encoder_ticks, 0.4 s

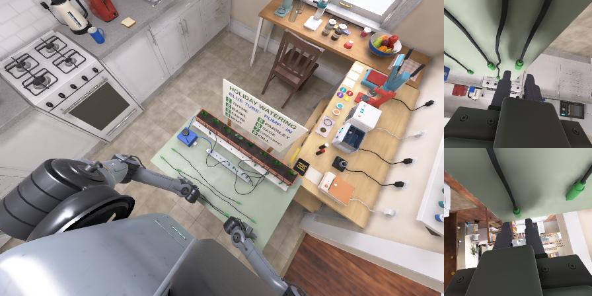R joints 5 23 -87 74 5 -99 -13, 128 -245 919, 3 -74 -67, 100 3 0, 25. L joints 1 32 -78 79 -12 -95 1, 110 318 919, -3 74 -67, -100 -4 0, 25. Torso joints 787. Base. Camera 202 31 1891, 25 19 -95, 60 -80 0
2110,2311,1061,2890,2106,923,1896,25,2063,2412,1159,2942,1917,972,2057,25,787,0,0,2048

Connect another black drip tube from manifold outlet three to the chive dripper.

2114,2277,1055,2820,2100,962,1897,25,2076,2380,1144,2874,1921,1005,2060,25,787,0,0,2048
